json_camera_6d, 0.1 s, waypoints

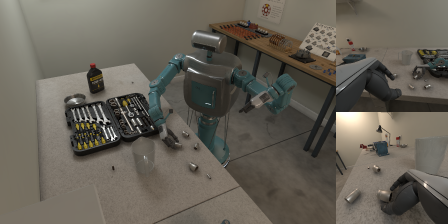R 44 184 1373, 70 68 22, -28 55 -79, 26, tips 15 18 124, 15 75 125, 7 44 74. L 372 -16 1184, -47 42 78, 64 -44 63, 17, tips 15 -24 124, 15 -70 126, 7 -43 74. Base. Camera 1807, 1 -82 -57
{"right": {"position": [0.044, 0.184, 1.373], "rotation": [0.656, -0.487, -0.577, -0.282, 0.551, -0.786], "gripper": 0.026, "thumb": [0.015, 0.018, 0.124], "index": [0.015, 0.075, 0.125], "middle": [0.007, 0.044, 0.074]}, "left": {"position": [0.372, -0.016, 1.184], "rotation": [-0.602, -0.796, 0.061, 0.643, -0.438, 0.628], "gripper": 0.017, "thumb": [0.015, -0.024, 0.124], "index": [0.015, -0.070, 0.126], "middle": [0.007, -0.043, 0.074]}, "base": [0.000, 0.000, 0.000]}

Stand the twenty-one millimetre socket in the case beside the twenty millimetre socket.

{"right": {"position": [0.044, 0.184, 1.373], "rotation": [0.656, -0.487, -0.577, -0.282, 0.551, -0.786], "gripper": 0.019, "thumb": [0.015, 0.023, 0.124], "index": [0.015, 0.070, 0.125], "middle": [0.007, 0.044, 0.074]}, "left": {"position": [0.371, -0.015, 1.184], "rotation": [-0.603, -0.795, 0.065, 0.645, -0.439, 0.626], "gripper": 0.016, "thumb": [0.015, -0.025, 0.124], "index": [0.015, -0.069, 0.126], "middle": [0.007, -0.043, 0.074]}, "base": [0.000, 0.000, 0.000]}
